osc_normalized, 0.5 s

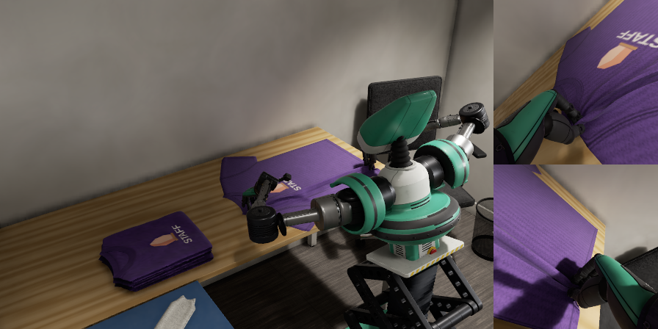R 535 -317 16, 1 1 -100, 100 -1 1, 1, tips 15 35 125, 22 51 126, 2 50 125, -12 47 122, -27 49 110. L 545 286 16, 1 2 -100, -100 3 -1, 2, tips 17 -34 125, 22 -51 126, 8 -50 126, -12 -47 122, -28 -86 110. Base. Camera -885 1182 1209, 74 -44 -50, -53 -85 -4

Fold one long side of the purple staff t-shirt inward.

[0.017, 0.004, 0.100, 0.000, 0.000, 0.000, 1.00, 0.000, 0.000, 0.000, 0.000, 0.000, 0.000, 0.000, 0.000, 0.000, 0.000, 0.000, 0.000, 0.000, 0.000, 0.000, 0.017, 0.004, 0.098, 0.000, 0.000, 0.000, 1.00, 0.000, 0.000, 0.000, 0.000, 0.000, 0.000, 0.000, 0.000, 0.000, 0.000, 0.000, 0.000, 0.000, 0.000, 0.000, 0.000, 0.000, 0.000]
